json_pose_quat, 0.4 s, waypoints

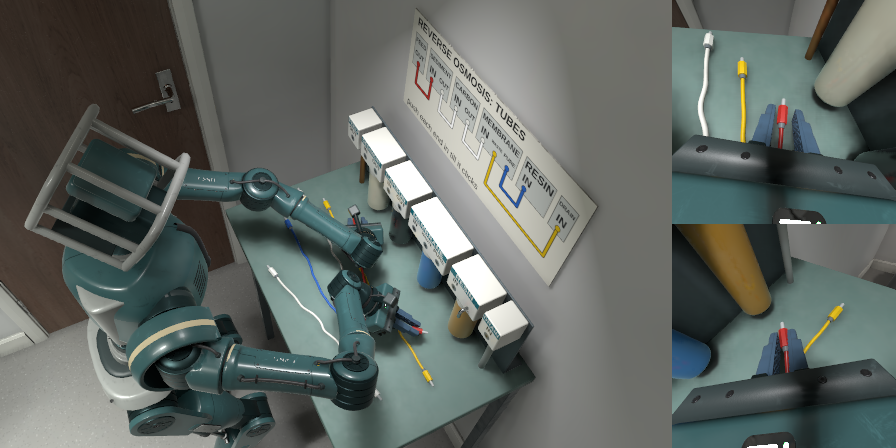R 550 -262 52, 62 -54 -56, -65 -76 0, 12. L 581 94 17, 29 78 -55, 94 -35 0, 25. Base. Camera 112 -727 1339, 26 52 -82, 90 -44 0
{"right": {"position": [0.550, -0.262, 0.052], "rotation": [0.164, 0.829, -0.308, 0.437], "gripper": 0.012}, "left": {"position": [0.581, 0.094, 0.017], "rotation": [0.271, -0.723, -0.504, -0.388], "gripper": 0.025}, "base": [0.000, 0.000, 0.000]}

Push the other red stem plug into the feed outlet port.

{"right": {"gripper": 0.000}, "left": {"position": [0.581, 0.093, 0.015], "rotation": [0.270, -0.723, -0.504, -0.387], "gripper": 0.000}}
